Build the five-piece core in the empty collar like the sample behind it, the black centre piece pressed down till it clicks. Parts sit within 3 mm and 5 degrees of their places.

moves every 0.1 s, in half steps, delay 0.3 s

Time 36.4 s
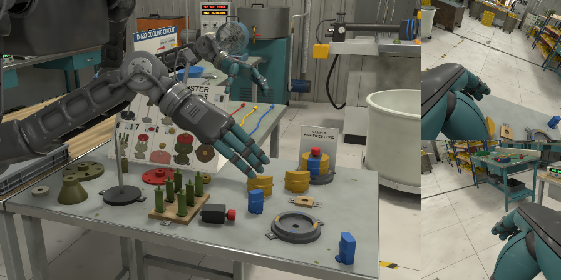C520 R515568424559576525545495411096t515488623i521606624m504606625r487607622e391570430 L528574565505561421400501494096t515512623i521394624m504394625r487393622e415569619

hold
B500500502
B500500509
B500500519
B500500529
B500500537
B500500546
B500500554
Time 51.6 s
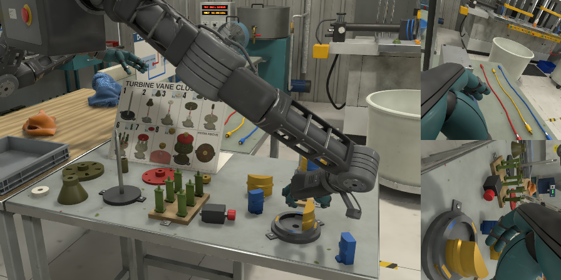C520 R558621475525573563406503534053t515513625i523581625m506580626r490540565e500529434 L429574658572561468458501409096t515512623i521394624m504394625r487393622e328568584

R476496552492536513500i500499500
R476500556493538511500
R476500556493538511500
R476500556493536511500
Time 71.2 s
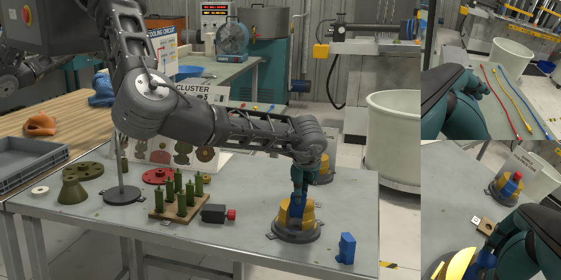C520 R555623483499600502534499594016t515530624i524561625m506561625r490543556e471548429 L429574658572561468458501409096t515512623i521394624m504394625r487393622e328569584

R500510500
R500510500
R500512500
R502510502500500498500
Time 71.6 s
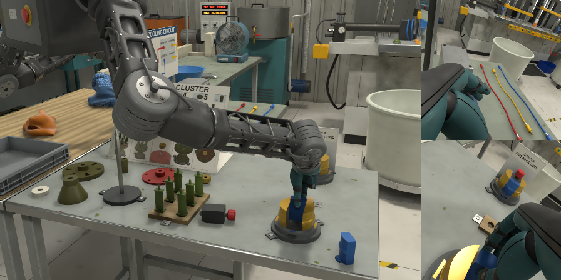C520 R555625484498600502534499594016t515530624i524561625m506561625r490543556e471549430 L429574658572561468458501409096t515512623i521394624m504394625r487393622e328569584

R503508506
R505504509
R505502511502500500500
R505500511504500498500
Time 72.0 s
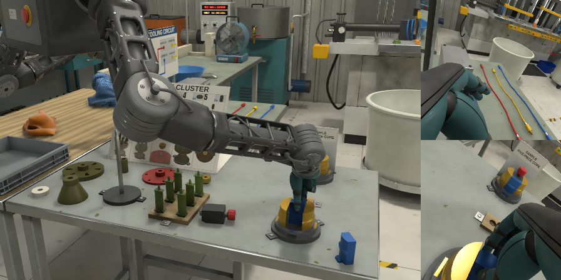C520 R555628485499600502534498594016t515530624i524561625m506561625r490543556e471550431 L429574658572561468458501409096t515512623i521394624m504394625r487393622e328569584

R503500510504500498500
R503500508
R502500504502500498500
hold
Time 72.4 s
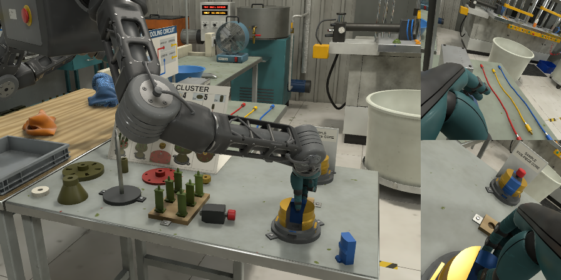C520 R556628487500600504534496594016t515530624i524561625m506561625r490543556e472551432 L429574658572561468458501409096t515512623i521394624m504394625r487393622e328569584

hold
hold
Rt501519494i499490497m500491496
R500498500t500506499i500497499m500497499
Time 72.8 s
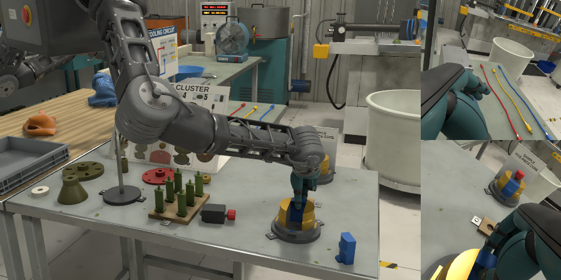C520 R556628487501600505534495594016t515530624i524561625m506561625r490543556e471551432 L429574658572561468458501409096t515512623i521394624m504394625r487393622e328569584

R500492500t500499500i500501500m500501500
R500482500t500497500i499504500m500503500
R502470500t500495500i500506500m500506500
R502462498t500484499i500518499m500518499r500498505
R506466487500504502500i500516500m500516500r500497506
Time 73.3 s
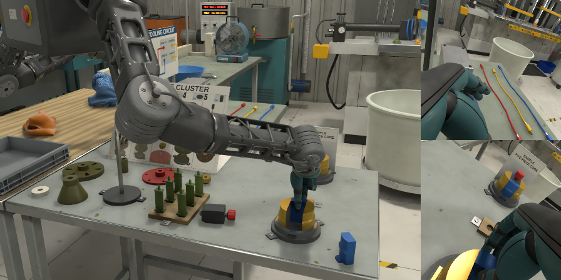C520 R556626487500600505534495594021t515527625i524563626m506563626r490543556e471551432 L429574659572561468458501409096t515512623i521394624m504394625r487393622e328569584

R514472469500510502500t500491500i500510500r500498508
R529486441498520502500t500498500
R542500416498530502500r500500504e501488492
R547508403496534502500t500501500
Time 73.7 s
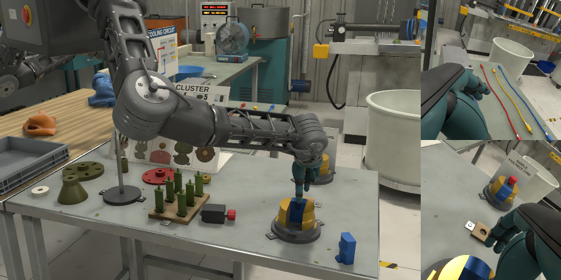C520 R558619484500600505537496593052t515512624i524580626m506580625r490540562e471548429 L429574658572561468458501409096t515512623i521394624m504394625r487393622e328569584

R550510399496536500500
R550510401496536500500
R545510407496534500500
R534506427496526500500
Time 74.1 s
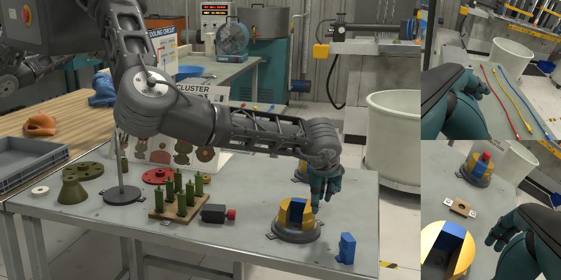C520 R569620463500600503560498580052t515513624i524580626m506580625r490540566e472546428 L429574658572561468458501409096t515512623i521394624m504394625r487393622e328569584

R524504452498520500500
R513502477498530500500
R503502492498544500500
R498502500498558500500
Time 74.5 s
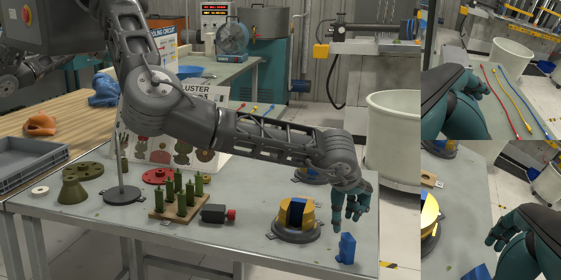C520 R575621450500600501572499569052t515513624i524580626m506580625r490540566e474546429 L429574658572561468458501409096t515512623i521394624m504394625r487393622e328569584

R498502502500566500500
R500500502500564500500
R500500502500554498500
R502498500500532498500
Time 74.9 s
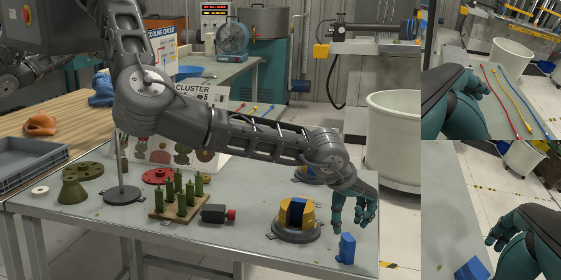C520 R575622449500600500593500537052t515513624i524580626m506580625r490540566e469546427 L429574658572561468458501409096t515512623i521394624m504394625r487393622e328569584

R502500500500512500500
hold
R500500498
Rt500505500i500495500m500495500
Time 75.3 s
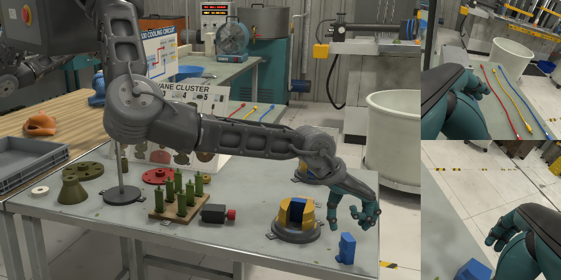C520 R575622449500600501599500512052t515513624i524580626m506580625r490540566e466550430 L429574659572561468458501409096t515512623i521394624m504394625r487393622e328569584

R498506500
R498512498500502500500t500505500i500495500m500495500
R498524498t500504500i500494500m500495500
R498530500t500504500i500494500m500495500
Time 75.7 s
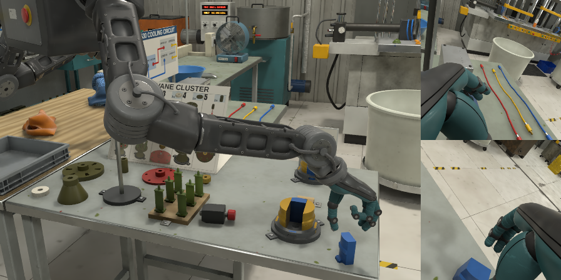C520 R575622449500600500599500512044t515517624i524576626m506576625r490540566e466550430 L429574658572561468458501409096t515512623i521394624m504394625r487393622e328569584

R498532500t500504500i500494500m500495500
R500528498t500504500i500494500m500495500
R500520498t500504500i500494500m500495500
R500512500t500504500i500494500m500495500
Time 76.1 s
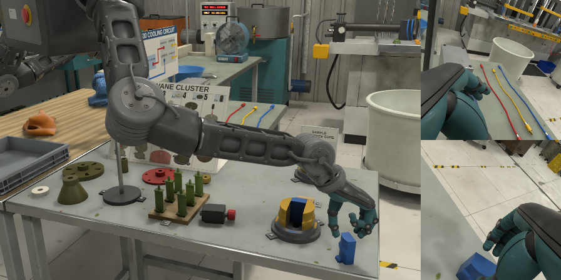C520 R575627449500600500599500511034t515521624i524569626m506570625r490540566e466552431 L429574658572561468458501409096t515512623i521394624m504394625r487393622e328569584

Rt500505500i500494500m500495500
Rt500505500i500499500m500495500
R500500500t500505500m500495500
Rt500505499i499495499m500498499
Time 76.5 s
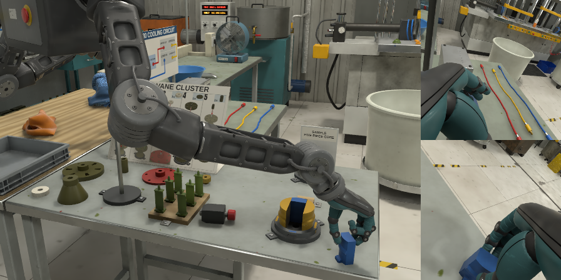C520 R575630449500600500599500511022t515526625i524563626m506564625r490540566e467553432 L429574658572561468458501409096t515512623i521394624m504394625r487393622e328569584

Rt501515495i498490497m500493496r500501498
Rt502524491i498486495m499489494r500500497
Rt503527490i498486495m499487494r500500497
Ri498486495r500500497
Rr500500497
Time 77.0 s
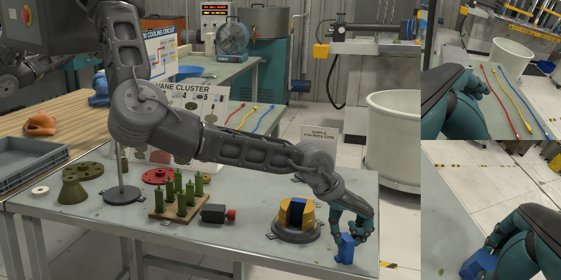C520 R575631449500600500599500511018t515528624i524561626m507562625r490540565e467553432 L429574658572561468458501409096t515512623i521394624m504394625r487393622e328569584

R500498500r500500497
R500494502r500500497
R498486502500498500500
R493474507500492498500r500501498
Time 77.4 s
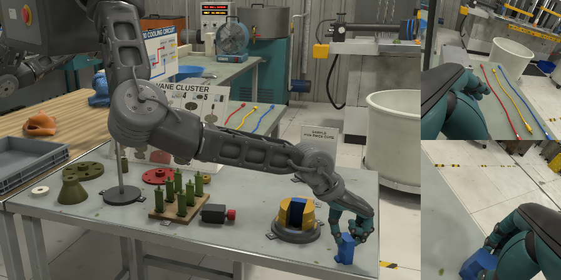C520 R575631449500600500599500511017t515529624i524560625m506561625r490540561e467553432 L429574658572561468458501409096t515512623i521394624m504394625r487393622e328569584

R488464515500482496500
R479456522500472496500
R473452527500466496500r500501498
R470450531501462494500
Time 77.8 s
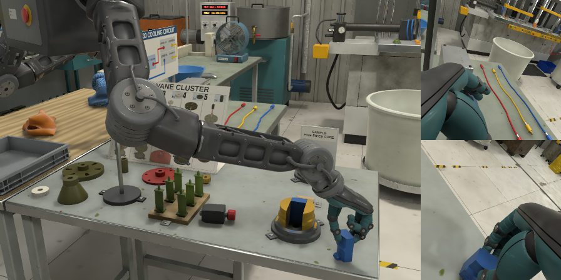C520 R574626450501600500598499517017t515529624i524561625m506561625r490541558e465551430 L429574658572561468458501409096t515512623i521394624m504394625r487393622e328569584

R470452535501460494500
R470456535501460494500
R468462533501460494500
R468470533500460496500
